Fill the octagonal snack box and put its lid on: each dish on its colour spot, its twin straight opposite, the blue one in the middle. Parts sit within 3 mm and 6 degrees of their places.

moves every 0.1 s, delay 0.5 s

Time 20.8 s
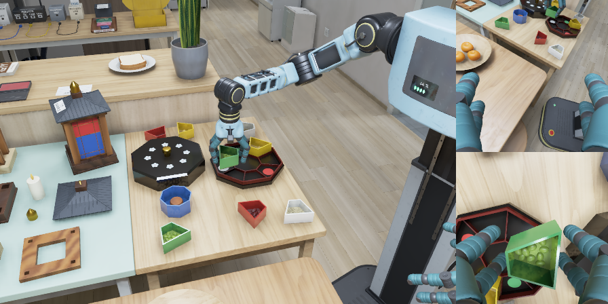C535 R503676494500600499401500511069t519458631i519543631m481536632r481465632e566623538 L588630349447555565570485570112t519566631i519434631m481434631r481566631e675632351

R507500552501548500500
R507504549501544500500
R506508543501539500500
R506512531501529499500
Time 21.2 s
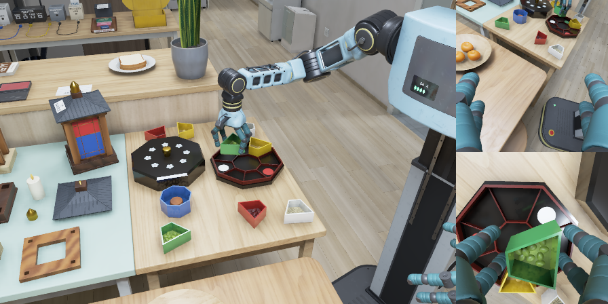C535 R505676511500600499420501561069t519458631i519543631m481536632r481465632e575624543 L587630349447555565570485570112t519566631i519434631m481434631r481566631e675632351

R504513519501518499500
R503510509501509500500
hold
hold
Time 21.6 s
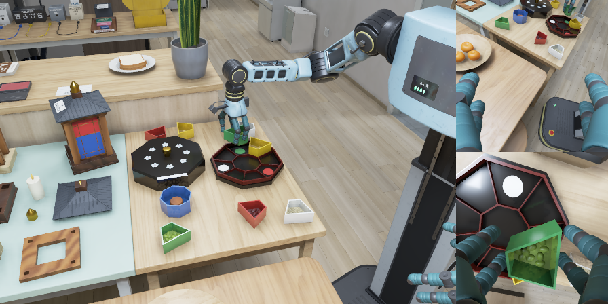C535 R507677528500600499464501593069t519458631i519543631m481536632r481465632e582626544 L588630349447555565570485570112t519566631i519434631m481434631r481566631e675632351

hold
hold
hold
hold
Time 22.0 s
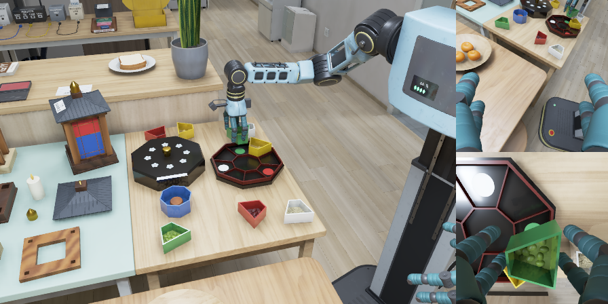C535 R508680532500600500476500597069t519458631i519543631m481536632r481465632e584628543 L587630349447555565570485570112t519566631i519434631m481434631r481566631e675632351

R501499499
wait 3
R501501499
R501505499500500499500
R501513499
R501520499
R501523500
R501521500
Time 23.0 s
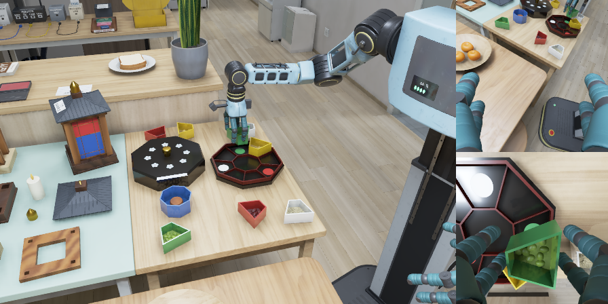C535 R508681532500600500476500597069t519458631i519543631m481536632r481465632e584628543 L587630349447555565570485570112t519566631i519434631m481434631r481566631e675632351

R501517501
R501513500
R501509500
R501506500
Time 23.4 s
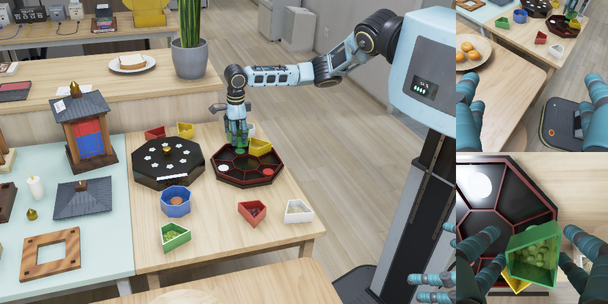C535 R508685531501600500476500597069t519458631i519543631m481536632r481465632e583629542 L587630349447555565570485570112t519566631i519434631m481434631r481566631e675632351

R501504500
hold
R501500500
hold
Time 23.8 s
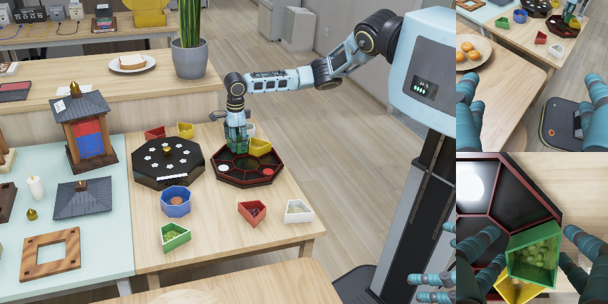C535 R508691531501600500476500597069t519458631i519543631m481536632r481465632e583630541 L587630349447555565570485570112t519566631i519434631m481434631r481566631e675632351

hold
Rm500492499r500508499
R501497500m500501500r500501500
R501493500t500498500i500502500m500502500r500498500
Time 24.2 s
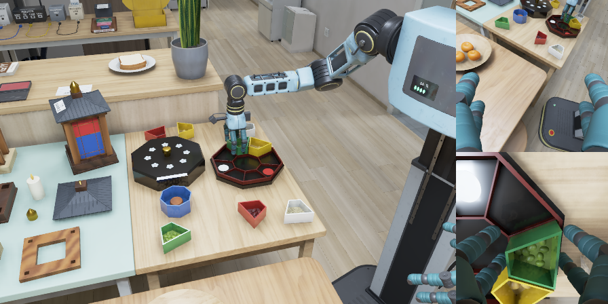C535 R508693531501600500476500597069t519458631i519543631m481536632r481465632e583630541 L587630349447555565570485570112t519566631i519434631m481434631r481566631e675632351

R501487500t500495500i500505500m500504500r500496500
R499476496500500501500t500497500i500503500m500504500r500495500
R497466490499499502500m500503500
R491465476499498504500m500506500r500493500
R484471461498496506500r500494499e487498496
R477482445497494509500m500504499
R473490435496493510500
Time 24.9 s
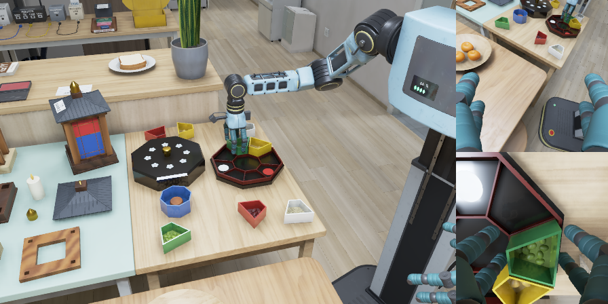C535 R508690531501600500475500597074t519455631i519545631m481539632r481462632e584630541 L587630349447555565570485570112t519566631i519434631m481434631r481566631e675632351

R470496429495492511500
R469498426495492512500
R469499425495492512500
R469499425494492513500
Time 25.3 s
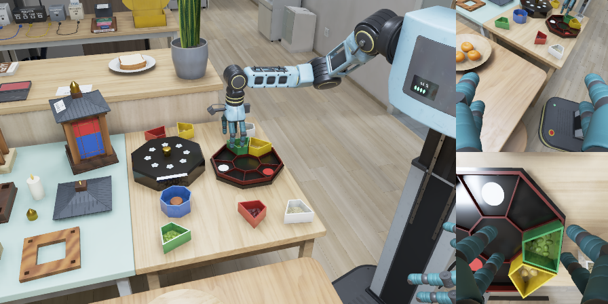C535 R503680521494600499472500596075t519454631i519546631m481545632r481455632e580629540 L588630349447555565570485570112t519566631i519434631m481434631r481566631e675632351

R469499425494492512500
R469499425494492512500
R469499426494492512500
R469500426493491512500
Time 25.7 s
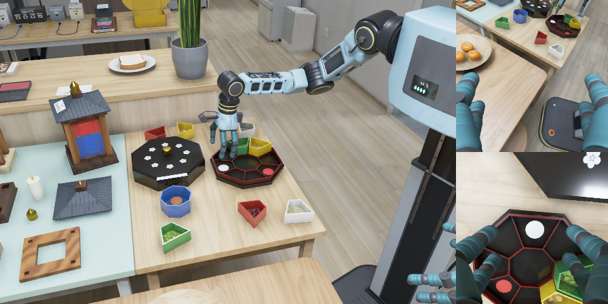C535 R494679501484599494465500594075t519454631i519546631m481545631r481454631e572632532 L587630349447555565570485570112t519566631i519434631m481434631r481566631e675632351

R469500425493491512500
R469499425493491512500
R469499425493492512500
R469499427492492512500
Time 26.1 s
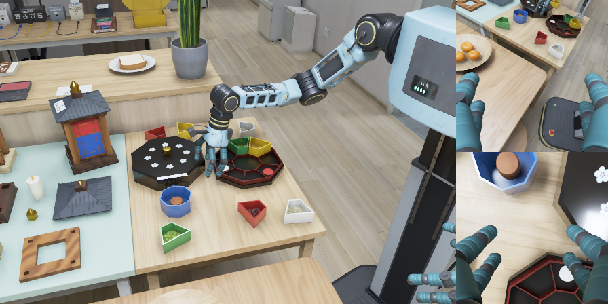C535 R482679474472595486456500590075t519454631i519546631m481545631r481454631e564635519 L587630349447555565570485570112t519566631i519434631m481434631r481566631e675632351

R472501432492492511500
R475504441493493510500
R483506457495495507500
R490508472497497505500
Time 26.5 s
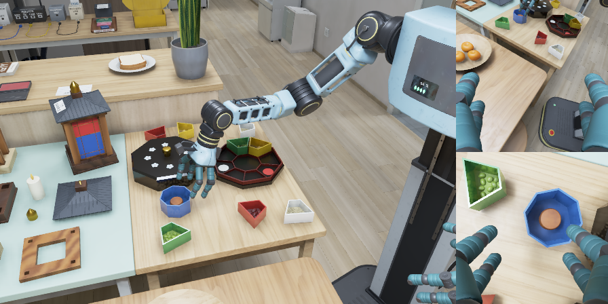C535 R471679450462590477448500585075t519454631i519546631m481545631r481454631e557634503 L588630349447555565570485570112t519566631i519434631m481434631r481566631e675632351

R496506486
R499504495
hold
hold
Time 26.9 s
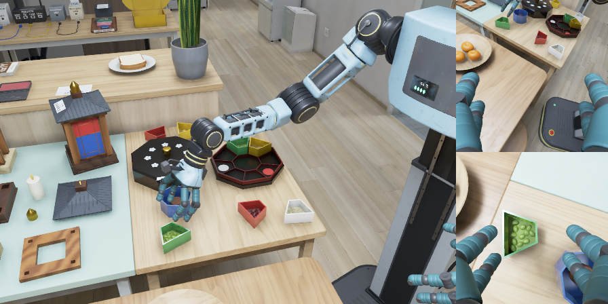C535 R462679431456584468442501581075t519454631i519546631m481545631r481454631e551629488 L588630349447555565570485570112t519566631i519434631m481434631r481566631e675632351

hold
hold
hold
R501500502
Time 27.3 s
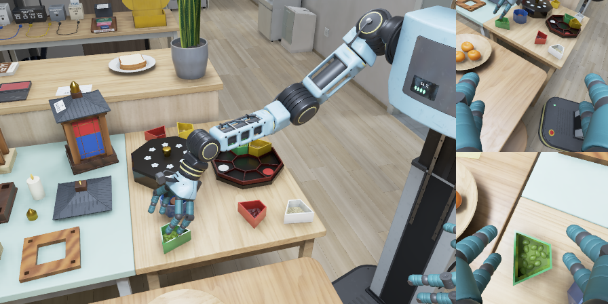C535 R460681426454582466440500580075t519454631i519546631m481545631r481454631e551628485 L588630349447555565570485570112t519566631i519434631m481434631r481566631e675632351

hold
hold
R500499502
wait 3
R501505501i500499500m500499500
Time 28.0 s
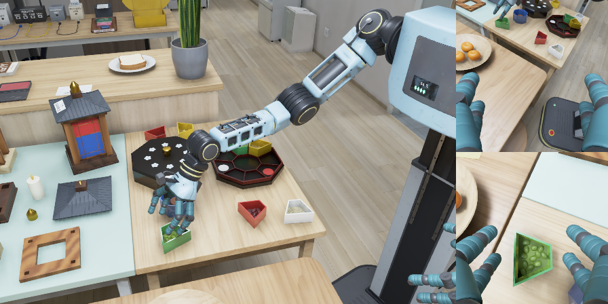C535 R460682426454582466440500580075t519454631i519546631m481545631r481454631e551628485 L588630349447555565570485570112t519566631i519434631m481434631r481566631e675632351

R501512501t500507500i500488500m500488500r500512500
R501521500t500503500i500497500m500497500r500503500
R501525500t500511499i500484499m500483499r500516499
R501523501t500499500i500503500m500503500r500497500
R502518501
R502511501m500509500
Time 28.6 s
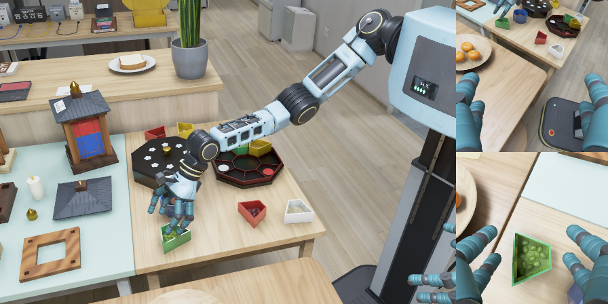C535 R460682426454582466440500580075t519454631i519545631m481545631r481454631e551628484 L588630349447555565570485570112t519566631i519434631m481434631r481566631e675632351

hold
Rm500502500
hold
hold
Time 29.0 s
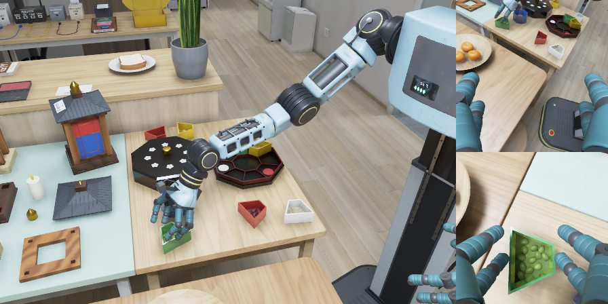C535 R460690426454582466440500580063t519459631i519539631m481539631r481461631e550627481 L588630349447555565570485570112t519566631i519434631m481434631r481566631e675632351

Rm500485500r500514500
hold
hold
Rm500487499r500512499
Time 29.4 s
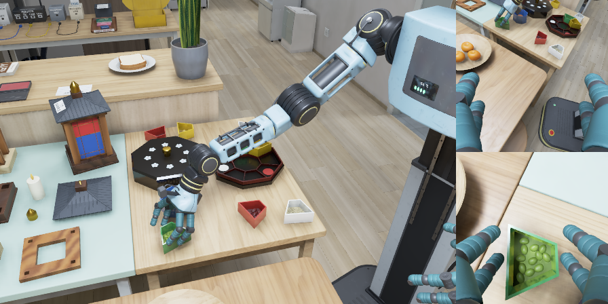C535 R460692426454582466440500580068t519458631i519542631m481543631r481457631e550626481 L588630349447555565570485570112t519566631i519434631m481434631r481566631e675632351

Rm500484498r500516498
hold
Rr500516498
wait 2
R503492504
R507483509500501500500
R517469521500503500500e514523538
R529457533500505500500e522528553
R542452546500507500500e529528564
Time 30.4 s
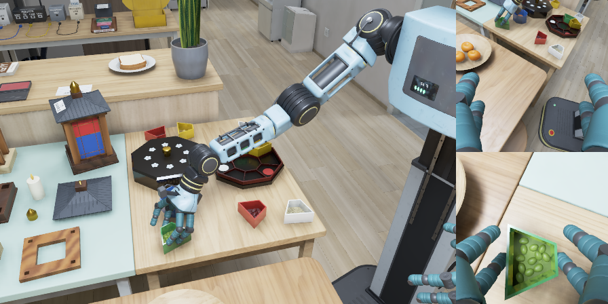C535 R460692426454582466440500580068t519458631i519542631m481535632r481464632e550626481 L588630349447555565570485570112t519566631i519434631m481434631r481566631e675632351

R550454555500509500500e535523566
R554466561500510500500e540517565
R555479562500510500500e544512562
R555490562500510499500
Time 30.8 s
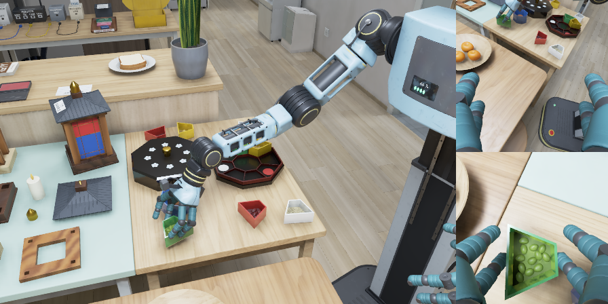C535 R465682433453582468443500582068t519458631i519542631m481535632r481464632e554633491 L587630349447555565570485570112t519566631i519434631m481434631r481566631e675632351

R555497562500510499500
R554502563500510499500
R555506564500511500500
R555512564501511500500e568488542
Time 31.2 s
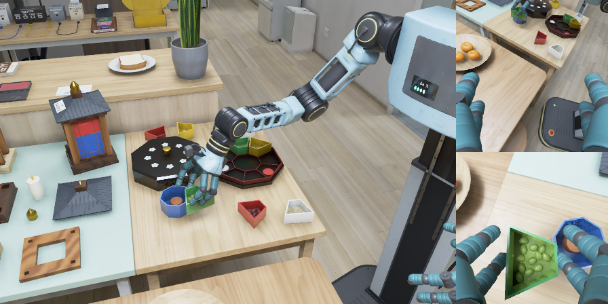C535 R483672452449581473453500588069t519458631i519542631m481535632r481464632e567639512 L588630349447555565570485570112t519566631i519434631m481434631r481566631e675632351

R554517562501511500500e571483535
R550521558501510499500e568480527
R544522551501509499500e562479519
R532520539
